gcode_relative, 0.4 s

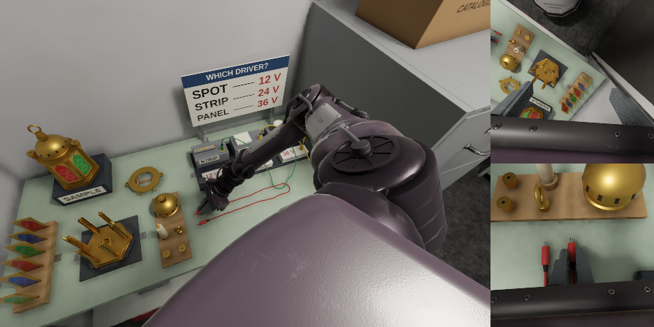R 467 -245 23, 29 59 -76, 90 -44 1, 10. L 471 181 536, 0 0 -100, 0 100 0, 110. Base. Head -50 53. Camera 104 -58 816, 38 -46 -80, -77 -64 0

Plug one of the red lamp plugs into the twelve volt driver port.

T1 G91 G1 X1.9 Y-17.1 Z49.2 A-17.4 B-8.2 C7.2 S0.0
T2 G91 G1 X-0.7 Y-0.3 Z0.3
